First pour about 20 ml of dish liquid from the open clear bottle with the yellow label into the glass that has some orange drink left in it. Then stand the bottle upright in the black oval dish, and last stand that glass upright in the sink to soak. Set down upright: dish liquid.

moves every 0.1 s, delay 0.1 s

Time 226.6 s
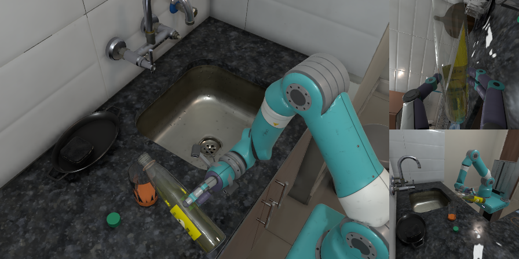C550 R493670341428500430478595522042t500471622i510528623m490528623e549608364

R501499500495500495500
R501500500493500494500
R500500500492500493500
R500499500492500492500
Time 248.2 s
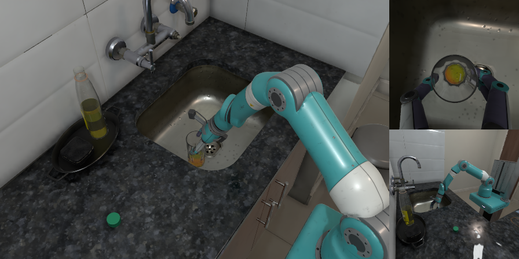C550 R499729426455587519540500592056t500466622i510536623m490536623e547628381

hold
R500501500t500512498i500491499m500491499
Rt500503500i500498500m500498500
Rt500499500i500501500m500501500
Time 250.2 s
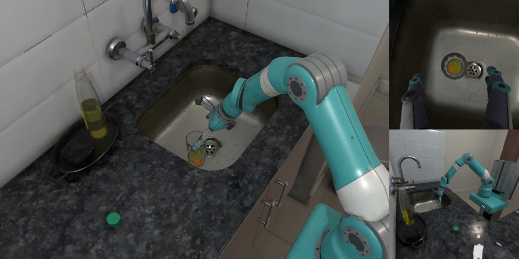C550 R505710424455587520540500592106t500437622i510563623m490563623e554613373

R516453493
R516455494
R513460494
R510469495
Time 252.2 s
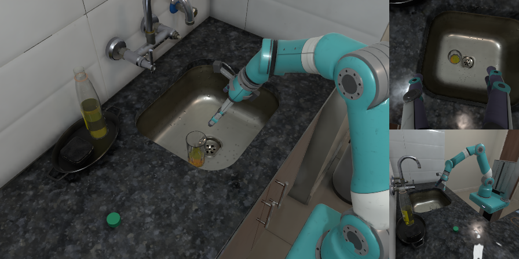C550 R515679419455587519540500592106t500436622i510563623m490563623e566597357

hold
hold
hold
hold
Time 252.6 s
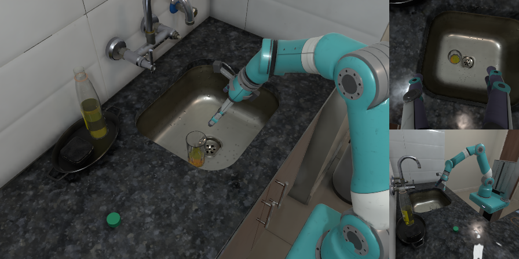C550 R515679419455587519540500592106t500436622i510563623m490563623e566597357

done
